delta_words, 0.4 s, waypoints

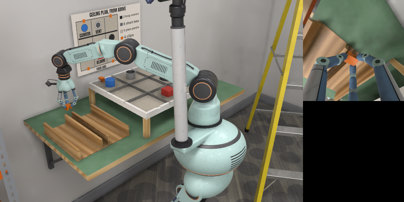R -435 788 1458, 1 100 1, 56 -1 83, 27, tips 0 -27 147, 17 8 148, -18 8 148. Base. Camera 891, 0 47 88, 100 0 0

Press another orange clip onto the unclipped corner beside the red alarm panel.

R left 1 close 15t500509497i484494492m516494493 B471438499
